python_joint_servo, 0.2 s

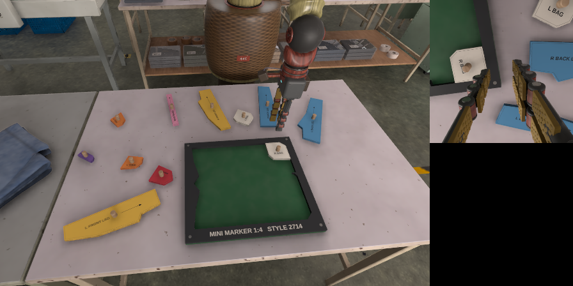R joints -7 35 29 79 -1 37 -82, 663 73 888, 0 -1 -100, -100 2 -1, 34. Torso joints 298. Base. Camera 1204 -140 1401, -65 1 -76, 0 100 1
arm.servo_j([-0.117, 0.606, 0.511, 1.376, -0.011, 0.639, -1.426])
arm.gripper.move(0.034)
torso.move(0.298)
base.move(0.000, 0.000, 0.000)

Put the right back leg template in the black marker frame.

arm.servo_j([-0.128, 0.501, 0.568, 1.504, -0.012, 0.565, -1.414])
